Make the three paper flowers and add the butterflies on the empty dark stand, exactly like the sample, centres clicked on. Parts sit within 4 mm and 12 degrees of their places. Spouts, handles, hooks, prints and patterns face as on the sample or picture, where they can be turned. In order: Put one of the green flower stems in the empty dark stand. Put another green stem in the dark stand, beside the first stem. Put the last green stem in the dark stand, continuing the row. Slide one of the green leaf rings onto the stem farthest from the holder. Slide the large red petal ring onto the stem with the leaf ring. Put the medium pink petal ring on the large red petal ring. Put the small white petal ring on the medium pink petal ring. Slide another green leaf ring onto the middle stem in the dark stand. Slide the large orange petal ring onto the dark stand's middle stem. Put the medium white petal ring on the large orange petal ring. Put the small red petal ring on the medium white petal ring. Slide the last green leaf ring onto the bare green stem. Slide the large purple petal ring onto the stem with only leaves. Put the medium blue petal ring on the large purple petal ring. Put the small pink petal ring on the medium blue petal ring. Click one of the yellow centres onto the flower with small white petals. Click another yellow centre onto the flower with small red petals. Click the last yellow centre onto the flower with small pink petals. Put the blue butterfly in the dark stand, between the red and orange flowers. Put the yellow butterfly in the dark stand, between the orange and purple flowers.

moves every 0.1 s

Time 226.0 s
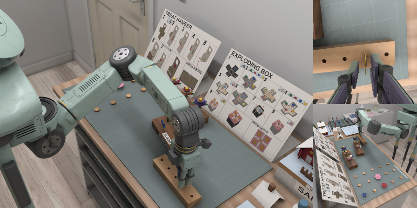C540 R520718416500600500543500410019e474662494

R500520500500500500489
R500511500
R500504500
hold
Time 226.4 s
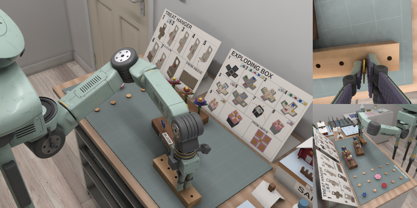C540 R520722416500600500543500410008e475664494

R500500500
R500500500500500500497
R500498500
R500490500
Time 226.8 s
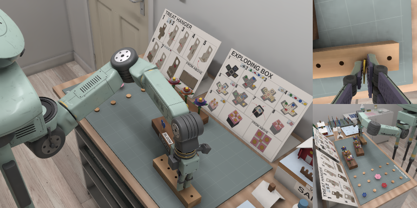C540 R520722416500600500543500410007e475664494

R500480500500501500500
R500475502500505500500
R499477505500510500500
R499480510500515500500
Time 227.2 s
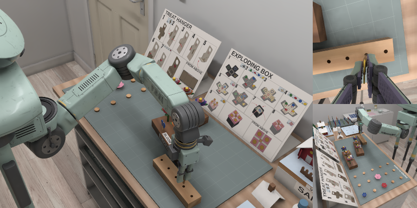C540 R520712417500600500534500406007e473661494

R498484516500518500500
R498488520500519500500
R497491522500520500500e492509513
R498493522501520500500
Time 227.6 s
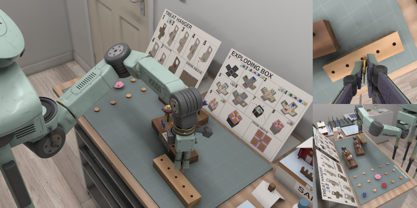C540 R519707426501600500506500400007e470663499

R498494522501519501500
R497495522500518501500
R497496523500519500500
R497497523500519500500
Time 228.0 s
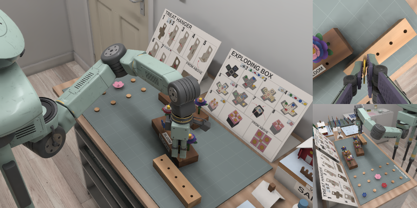C540 R518705435500600500479500402007e466666505

R497497522500519500500e487502512
R497497522500519500500e483494511
R497497523501519500500
R497499523501519500500
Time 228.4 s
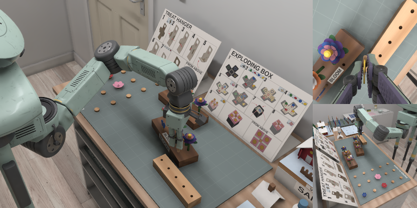C540 R516704444500600500454500411007e459666510

R498500523500520500500e485502511
R498502524500520500500e482497511
R497503523500519500500e483499510
R497506522500519500500e483500510
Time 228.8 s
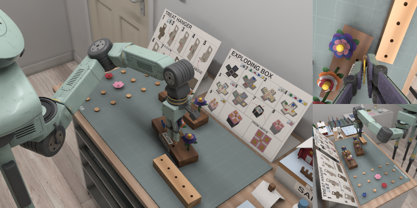C540 R515705454500600500430500428007e453667514

R498509521500519500500e483499509
R498512517501519500500e488504508
R498516514501519500500
R499518509500517500500
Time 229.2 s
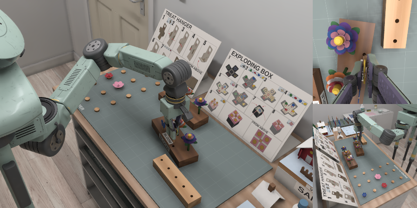C540 R515711461500600500414500450007e447669518

R500516505500514500500
R500510501500508500500
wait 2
R500500500500500500500
hold
